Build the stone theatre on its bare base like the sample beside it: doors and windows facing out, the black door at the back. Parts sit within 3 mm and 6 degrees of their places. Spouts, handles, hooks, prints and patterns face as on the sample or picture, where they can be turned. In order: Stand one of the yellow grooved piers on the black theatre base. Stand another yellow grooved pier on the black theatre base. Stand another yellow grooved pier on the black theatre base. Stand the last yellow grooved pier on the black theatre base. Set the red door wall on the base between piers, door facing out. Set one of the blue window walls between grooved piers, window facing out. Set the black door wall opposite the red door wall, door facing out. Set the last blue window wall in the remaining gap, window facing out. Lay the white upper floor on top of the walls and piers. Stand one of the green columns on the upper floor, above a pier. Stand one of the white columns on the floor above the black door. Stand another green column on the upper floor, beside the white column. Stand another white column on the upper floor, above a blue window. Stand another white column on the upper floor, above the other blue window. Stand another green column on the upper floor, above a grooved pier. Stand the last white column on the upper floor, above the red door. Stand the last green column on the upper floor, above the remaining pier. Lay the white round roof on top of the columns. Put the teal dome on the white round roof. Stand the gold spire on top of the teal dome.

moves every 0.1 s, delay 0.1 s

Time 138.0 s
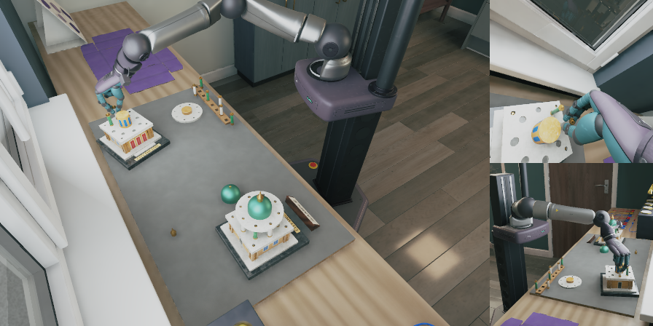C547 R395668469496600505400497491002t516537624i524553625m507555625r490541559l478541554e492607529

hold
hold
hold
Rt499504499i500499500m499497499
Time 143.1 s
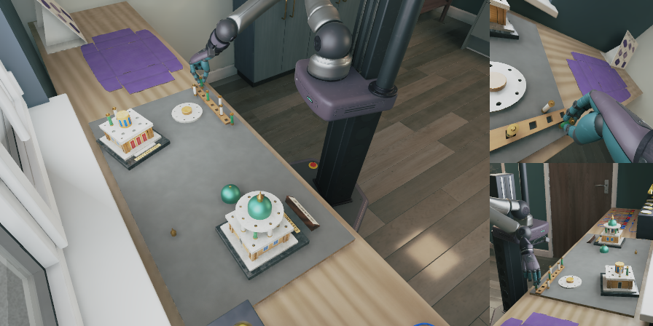C547 R457687543500600499403500525002t515537624i524553626m506554625r490540563l479539557e552600584

Ri499497499r500501498
hold
R500494500
R500484500e504492498
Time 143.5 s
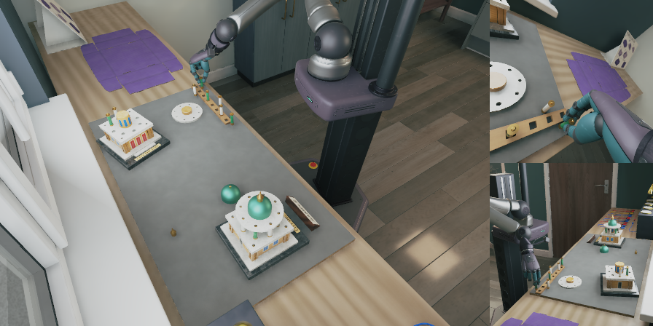C547 R457687543500600499403500525002t515536624i524552626m506553625r490541561l479540555e553600584

R498471497e505484495
R495459491501501500500e501477491
R487455480501503500500
R476458467501505501500
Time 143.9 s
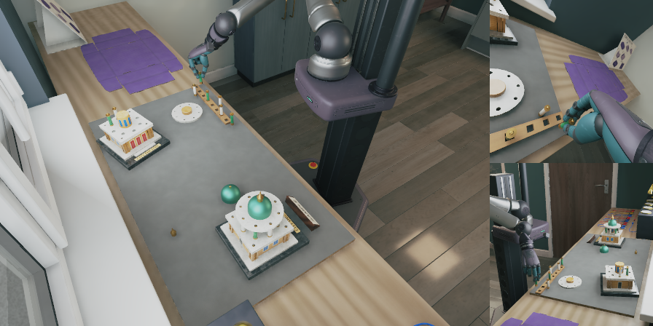C547 R456677542500600500403500526002t515536624i524553626m506553626r491541561l479540555e553593581

R468466457500506501500
R463475450500506501500e446490473
R460482447500507501500e441496470
R459487445501508501500e439500466
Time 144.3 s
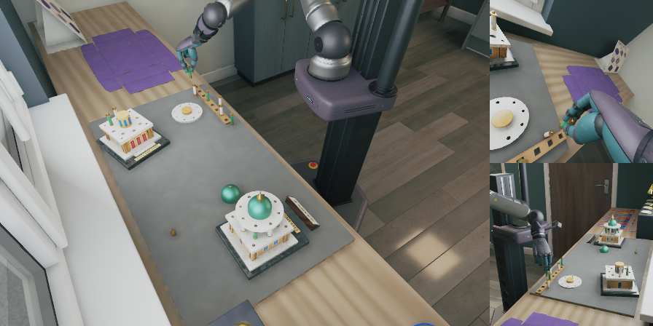C547 R443666525499600500406499533002t515536624i524553626m506553626r491541561l479540555e536589573

R459489445501508501500e440501461
R460489445501508501500e444503458
R460489446501508501500e447504454
R460489446500507502500e450506451
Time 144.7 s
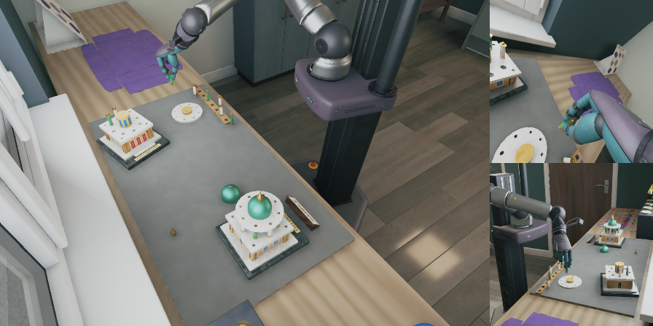C547 R431663509498600501409498541002t515536624i524553626m506553626r490541561l479540555e517590559

R460489445500507502500e453508448
R460490446500507502500e456510444
R460491445501508502500e459513440
R460493446501508502500e462516437
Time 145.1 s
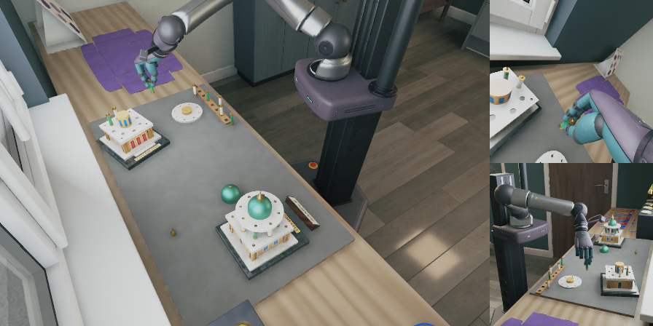C547 R417659491497600502413497549002t515536624i524553626m506553626r491541561l479540555e502593541

R464499450501507501500e467519439
R470507459500506501500e474520447
R479513472500504501500t501506498i499496498r499500499l500500499e482519462
R489514485t501505499
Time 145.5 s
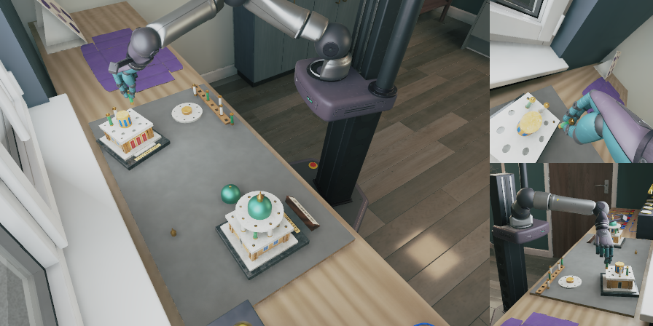C547 R405660475497600502417496556002t515536624i524552626m506553626r490541561l479540555e492599522

R496510495
Ri499497499
hold
R501500500
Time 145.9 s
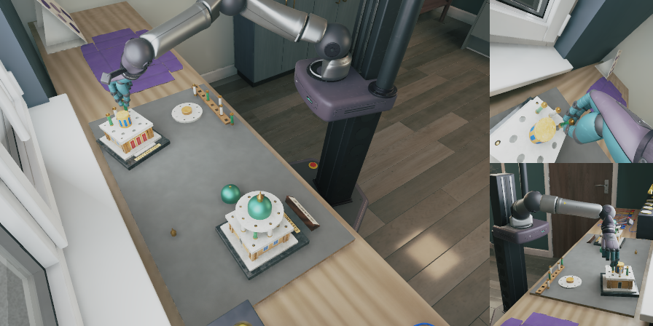C547 R403663472496600503418495557002t515536625i524552625m506553625r490541560l478540554e491601521

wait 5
R501500500
R501502500499500498500
R501505500499500496500
R501506501498500496500
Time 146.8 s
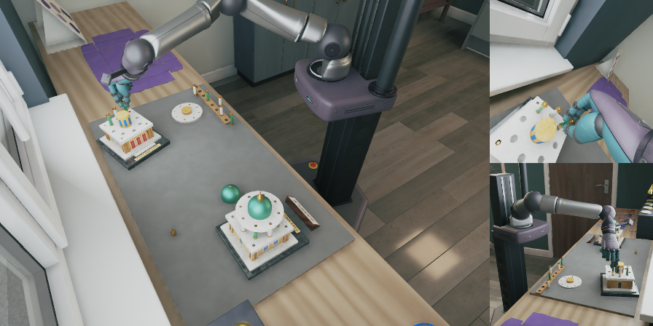C547 R403664472498600502418497557002t515536625i524552625m506553625r490541560l478540554e491601520

R501507500
R501507500
R501507501
R501507501
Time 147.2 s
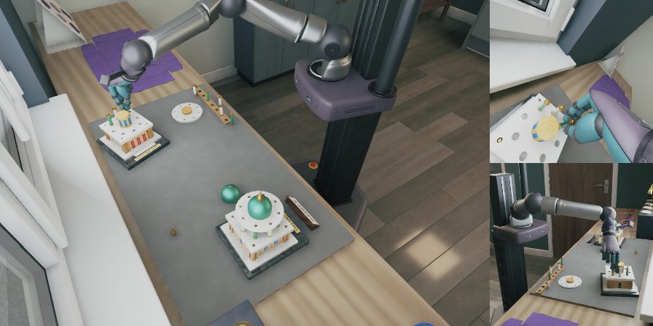C547 R403667472500600501418500557002t515536625i524552625m506553625r490541560l478540554e491603520

R501505501
hold
hold
hold
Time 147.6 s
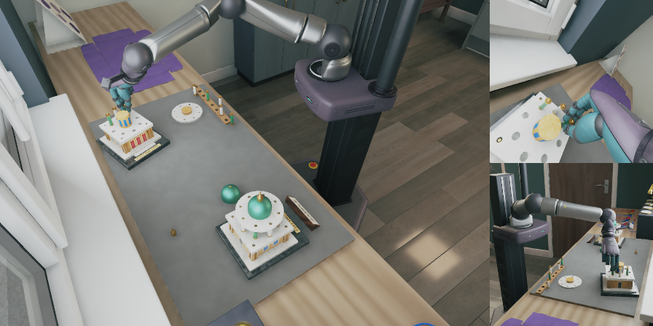C547 R403668472500600501418500557002t515536625i524552625m506553625r490541560l478540554e490603520

Rt501504499i499498499m500498499
Rt500501500i500499500m500499500
R500499500500499500500t500499500i500501500m500501500
Rt500497500i500503500m500503500
Rt500495500i500505500m500505500
R501497500500499500500t500490499i501515500m500514499r500500502l500500502
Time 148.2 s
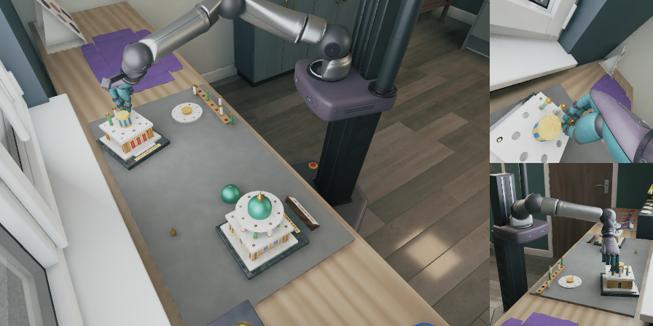C547 R403668472500600501417500556006t515534625i524555626m506555626r490541560l478540554e490603520

R501485501500500500500t500494500i500512500m500511500r500499504l500499504
R503473503500501500500t500497500i499507500m500506500r500499505e502491500
R512469513i499501500r500500502l501499503e508484513
R522475525r500500502e514482529
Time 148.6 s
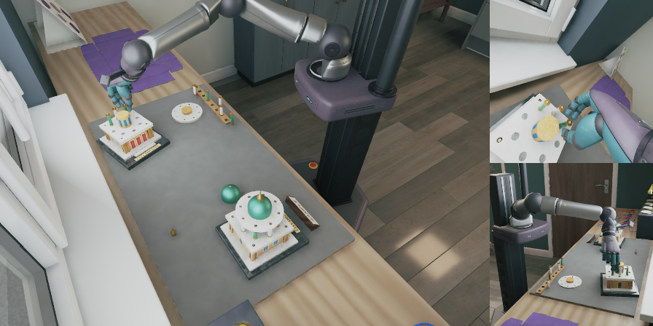C547 R403663473500600501417500556025t515527625i524567626m506567625r490540565l478539558e492600521

R532488538e521481544
R539500545e525483550
R542509548e529486552
R543513549e531489551
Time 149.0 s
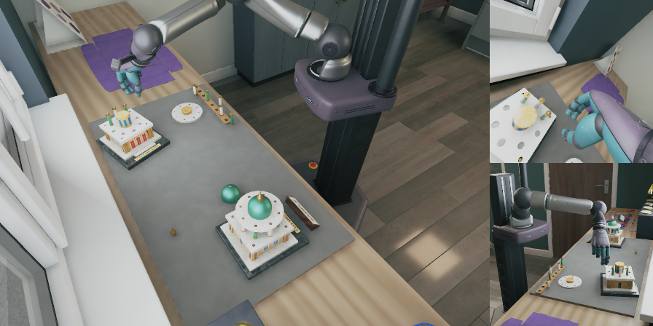C547 R415660487500600501417499556025t515527625i524567626m506566625r490540566l479539559e500594537

R543515550e533490548
R543515550e536491546
R544515549e538492543
R544515549499501500500e541493541
